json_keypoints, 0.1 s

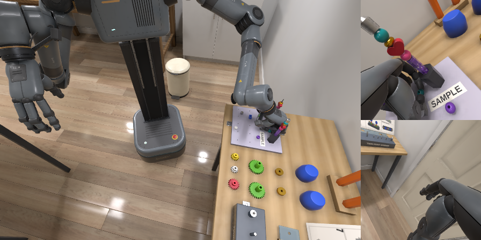R 459 -244 278, 0 0 -100, 100 0 0, 96, tips 17 -13 122, 29 106 124, 6 107 125, -18 107 121. L 529 482 14, -4 3 -100, -37 -93 -1, 1, tips 17 -32 107, 25 -56 109, 6 -44 67, -13 -40 59. Base. Camera 826 41 639, -57 11 -81, 21 98 -2
{"right": {"points": [458.9, -243.8, 397.7, 400.8, -243.8, 277.8, 516.8, -243.8, 277.7], "thumb": [16.8, -12.7, 121.9], "index": [29.1, 105.9, 123.5], "middle": [5.6, 107.0, 124.6], "ring": [-18.0, 106.8, 121.1]}, "left": {"points": [533.4, 478.4, 133.8, 525.1, 472.1, 13.7, 533.0, 491.9, 14.0], "thumb": [16.7, -32.1, 107.1], "index": [24.8, -56.1, 109.1], "middle": [5.6, -43.8, 67.3], "ring": [-13.3, -40.3, 59.3]}, "base": [0.0, 0.0, 0.000]}

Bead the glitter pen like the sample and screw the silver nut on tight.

{"right": {"points": [459.1, -243.8, 397.9, 401.0, -243.8, 278.0, 517.0, -243.8, 277.9]}, "left": {"points": [533.7, 477.6, 145.6, 525.7, 471.8, 25.6, 533.2, 490.4, 25.9], "thumb": [18.3, -36.5, 105.3], "index": [23.8, -52.4, 107.3], "middle": [5.6, -43.8, 64.3], "ring": [-13.3, -41.3, 57.3]}}
